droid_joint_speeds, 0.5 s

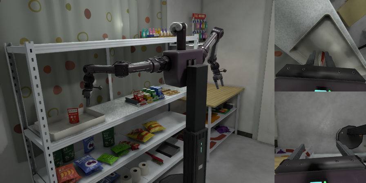R joints 9 137 -75 119 -38 14 78, 70 -593 125, -28 -9 -95, -20 98 -4, 110. L joints 119 91 -120 71 -77 0 -55, 401 655 150, 19 8 -98, -81 58 -11, 32. Torso joints 934. Base. Camera -1069 1203 633, 79 -55 -26, -58 -81 -5

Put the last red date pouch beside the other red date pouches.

[0.00, -0.03, -0.05, -0.06, 0.04, 0.02, -0.05, 0.00, 0.04, 0.07, 0.05, 0.11, -0.06, -0.08, 0.03, 0.71, 0.000, 0.123, 0.183, 0.012]
